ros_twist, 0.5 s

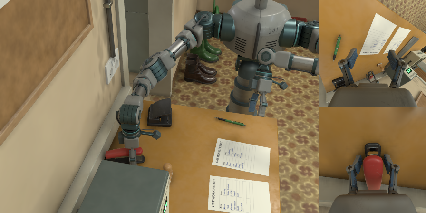R 645 -416 12, 0 1 -100, 97 26 1, 58. L 420 23 128, 52 -5 -85, 82 33 48, 80. Base. Camera 1553 -119 1045, -76 -16 -63, -21 98 0

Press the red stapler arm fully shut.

right_twist: {linear: {x: 0.000, y: 0.000, z: 0.000}, angular: {x: 0.00, y: 0.01, z: 0.00}}
right_gripper: {position: 0.028}
left_twist: {linear: {x: -0.001, y: 0.000, z: 0.000}, angular: {x: 0.00, y: 0.00, z: 0.00}}
left_gripper: {position: 0.080}
cmd_vel: {linear: {x: 0.000, y: 0.000}, angular: {z: 0.000}}
